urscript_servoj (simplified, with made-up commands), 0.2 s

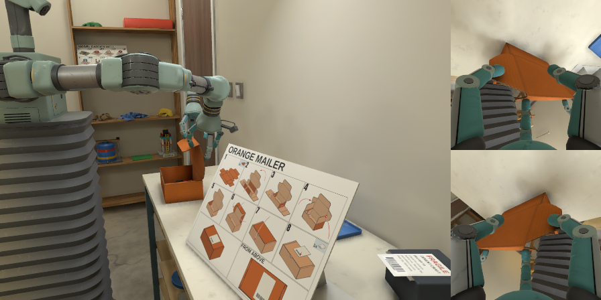R joints 93 27 -104 68 -82 82 -19, 591 -108 197, -10 41 -91, -88 -45 -11, 83, tips 0 -49 147, 43 25 147, -43 25 146. L joints 90 29 -97 69 -89 86 -18, 591 116 198, -9 -41 -91, 89 -44 11, 82, tips 0 49 146, 42 -25 147, -43 -25 147. Torso joints 446. Base. Camera 374 -1215 451, 25 94 -23, 96 -26 -2
right: servoj([1.6240, 0.4738, -1.8160, 1.1872, -1.4393, 1.4270, -0.3268])
right: rq_move(106)
right: set_thumb([0.000, -0.049, 0.147])
right: set_index([0.043, 0.025, 0.147])
right: set_middle([-0.043, 0.025, 0.146])
left: servoj([1.5692, 0.5023, -1.6974, 1.1960, -1.5606, 1.5003, -0.3209])
left: rq_move(107)
left: set_thumb([0.000, 0.049, 0.146])
left: set_index([0.042, -0.025, 0.147])
left: set_middle([-0.043, -0.025, 0.147])
set_torso([0.446])
set_base([0.000, 0.000, 0.0000])

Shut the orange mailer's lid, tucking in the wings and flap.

right: servoj([1.5684, 0.5227, -1.7700, 1.1860, -1.3747, 1.4017, -0.2573])
right: rq_move(108)
right: set_index([0.043, 0.026, 0.146])
right: set_middle([-0.042, 0.024, 0.146])
left: servoj([1.5107, 0.5493, -1.6468, 1.1976, -1.4970, 1.4731, -0.2438])
left: rq_move(108)
left: set_index([0.042, -0.024, 0.147])
left: set_middle([-0.042, -0.025, 0.147])
set_base([0.000, 0.000, -0.0001])
